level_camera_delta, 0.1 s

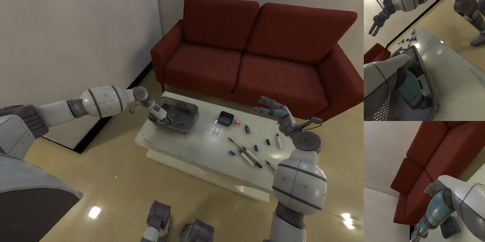R 415 489 423, -75 9 65, 65 27 71, 119, tips 21 -14 152, 30 130 154, 6 130 155. L -138 715 452, 3 100 6, -94 0 35, 60, tips 21 -17 153, 30 -98 155, 5 -98 155. Camera 768, 0 84 54, 100 0 0

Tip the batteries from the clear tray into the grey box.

R500501500 L501498505486500506486t501476496i500516498m500508499
